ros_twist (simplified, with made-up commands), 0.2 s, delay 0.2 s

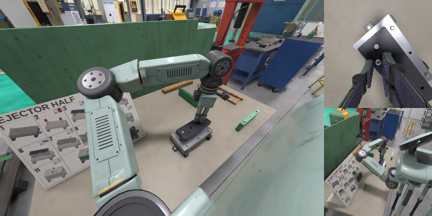R 412 -390 130, 0 0 -100, -75 66 0, 15. Base. Camera 225 -48 504, 61 -42 -67, -57 -82 0

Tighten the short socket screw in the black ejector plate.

twist: {linear: {x: -0.005, y: 0.002, z: 0.001}, angular: {x: 0.01, y: 0.01, z: 0.65}}
gripper: {position: 0.015}
cmd_vel: {linear: {x: 0.000, y: 0.000}, angular: {z: 0.00}}
